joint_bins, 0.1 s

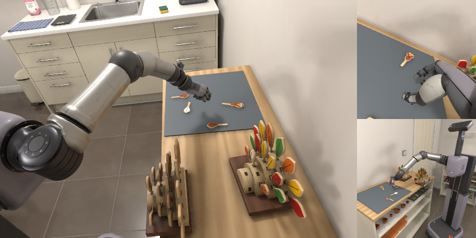R joints 109 10 4 58 114 45 -46, 659 -315 73, 34 0 -94, 1 -100 0, 24, tips 13 14 105, 13 65 105, 5 37 62, -9 34 55. Torso joints 824. Base. Camera -133 -573 712, 67 33 -67, 35 -93 -11

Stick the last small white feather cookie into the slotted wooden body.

126 128 129 125 129 129 127 75 128 128 128 128 128 128 128 128 128 128 128 128 128 112 124 136
